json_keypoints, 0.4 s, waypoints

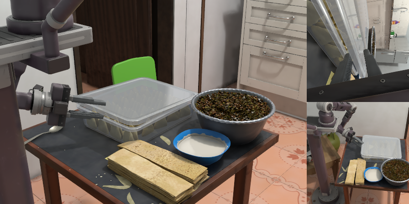R 335 126 103, 85 -45 -27, 30 1 95, 28. Camera -288 -702 585, 65 64 -41, 70 -72 -1
{"arm": {"points": [233.1, 180.2, 135.5, 328.1, 126.2, 80.5, 342.8, 126.6, 126.3]}}

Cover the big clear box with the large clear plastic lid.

{"arm": {"points": [208.0, 178.4, 223.9, 293.5, 124.0, 145.7, 324.1, 124.7, 229.5]}}
